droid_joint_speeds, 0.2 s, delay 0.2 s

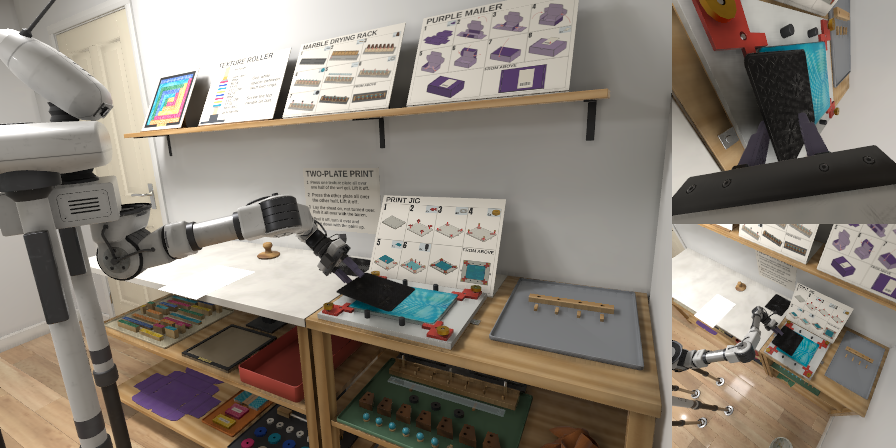R joints 28 101 -110 97 58 -102 39, 830 10 868, 40 -67 -62, 31 -54 78, 40. Torso joints 592. Base. Camera 294 -1058 1326, 40 89 -23, 90 -43 -7

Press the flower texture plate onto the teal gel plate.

[0.16, -0.14, 0.22, -0.07, 0.28, 0.19, -0.22, 0.64, 0.000, 0.000, 0.000, 0.00]
